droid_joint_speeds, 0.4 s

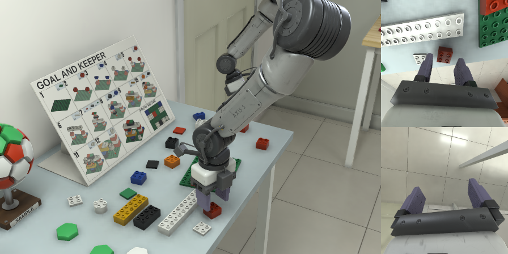R joints -48 1 3 86 25 -66 1, -101 -195 684, -37 36 -85, 37 90 22, 94. L joints -3 73 -63 102 41 -38 -15, 185 465 798, 0 0 -100, -88 -48 0, 48. Torso joints 523. Base. Camera 393 1302 1492, -16 -85 -50, -98 19 -1

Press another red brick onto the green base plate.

[0.00, 0.00, 0.00, 0.00, 0.00, 0.00, 0.00, 0.00, 0.01, -0.08, -0.01, -0.11, 0.00, 0.02, -0.04, 0.49, 0.000, 0.000, 0.000, 0.000]
